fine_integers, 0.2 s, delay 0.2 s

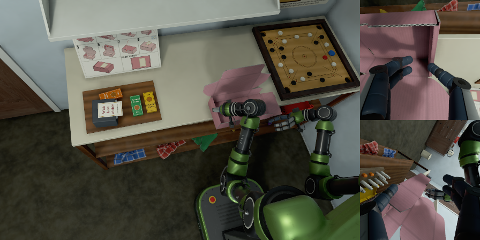R 434 -161 824, 0 94 -34, -56 28 78, 88, tips 0 -53 145, 12 52 147, -12 53 147. L 554 98 866, 40 -10 -91, 14 99 -5, 29, tips 0 23 145, 12 -22 146, -12 -23 146. Base. Camera 166 510 1900, 34 -17 -93, -24 -97 9
43382,-16062,82397,-6877,22276,15615,8843,0,-5321,14549,1151,5211,14652,-1152,5254,14661,55390,9757,86590,1810,27163,-1072,2874,0,2343,14512,1151,-2222,14635,-1151,-2261,14649,0,0,0

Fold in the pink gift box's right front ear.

43526,-15849,82300,-6812,22238,15611,8962,0,-5387,14539,1151,5280,14642,-1151,5306,14648,57857,3510,81166,2940,28627,-6283,2980,0,2378,14521,1151,-2312,14632,-1152,-2272,14657,-1,5,1
